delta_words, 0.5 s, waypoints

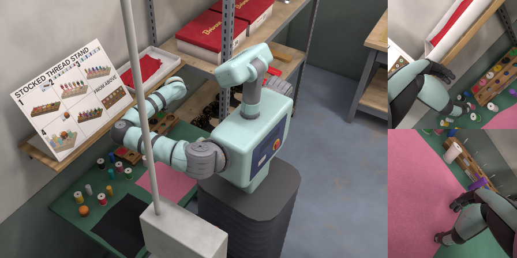R -78 1531 1281, 1 100 0, -83 1 56, 54, tips 12 6 104, 17 72 105, 4 74 105. L -178 1139 1281, -8 99 6, 80 10 -59, 53, tips 12 -7 104, 18 -73 105, 3 -72 105. Base. Camera 1544, -2 71 71, 100 2 0

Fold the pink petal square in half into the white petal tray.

R right 28 down 2 away 39 tipaway 0 close 1t500500500i500500500m498500500 L right 24 down 89 near 14 tipnear 2 ccw 1 tipright 2 open 1t500500500i500500500m500500500 B500500500
